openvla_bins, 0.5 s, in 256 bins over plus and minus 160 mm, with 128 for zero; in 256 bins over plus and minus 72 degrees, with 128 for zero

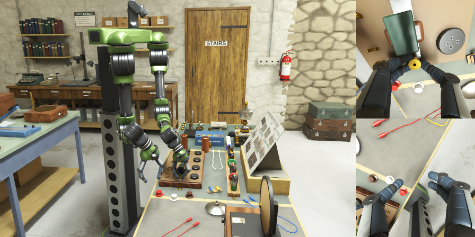R -124 275 1273, 7 99 12, -90 11 -42, 51, tips 0 -35 146, 12 33 146, -12 33 146. L 15 317 1519, 1 96 28, 91 11 -41, 14, tips 0 16 144, 12 -15 146, -12 -14 146. Base. Camera 801, -1 -96 -29

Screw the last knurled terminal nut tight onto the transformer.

128 128 128 128 128 128 104 128 128 128 128 128 128 128 128 128 128 128 128 128 76 113 48 128 140 132 128 117 131 128 117 131 128 128 128
